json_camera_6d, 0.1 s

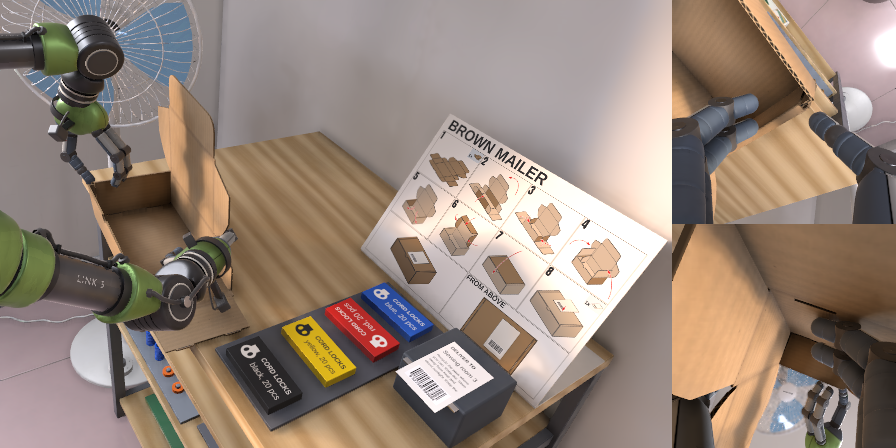R -232 42 981, -27 -11 96, -85 50 -18, 45, tips 0 -32 146, 12 30 147, -12 30 147. L -416 -86 1035, 13 85 51, -97 0 25, 42, tips 0 30 146, 12 -29 147, -12 -29 147. Base. Camera 1433, 15 -82 -56
{"right": {"position": [-0.232, 0.042, 0.981], "rotation": [0.454, 0.861, 0.230, -0.849, 0.497, -0.182], "gripper": 0.045, "thumb": [0.000, -0.032, 0.146], "index": [0.012, 0.030, 0.147], "middle": [-0.012, 0.030, 0.147]}, "left": {"position": [-0.416, -0.086, 1.035], "rotation": [-0.213, 0.528, -0.822, -0.968, -0.001, 0.250], "gripper": 0.042, "thumb": [0.000, 0.030, 0.146], "index": [0.012, -0.029, 0.147], "middle": [-0.012, -0.029, 0.147]}, "base": [0.000, 0.000, 0.000]}

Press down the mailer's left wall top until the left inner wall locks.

{"right": {"position": [-0.235, 0.051, 0.984], "rotation": [0.476, 0.851, 0.221, -0.839, 0.514, -0.175], "gripper": 0.051, "thumb": [0.000, -0.029, 0.145], "index": [0.012, 0.047, 0.149], "middle": [-0.012, 0.031, 0.147]}, "left": {"position": [-0.420, -0.086, 1.031], "rotation": [-0.051, 0.566, -0.823, -0.979, 0.133, 0.152], "gripper": 0.050, "thumb": [0.000, 0.034, 0.145], "index": [0.012, -0.034, 0.147], "middle": [-0.012, -0.033, 0.147]}, "base": [0.000, 0.000, 0.000]}
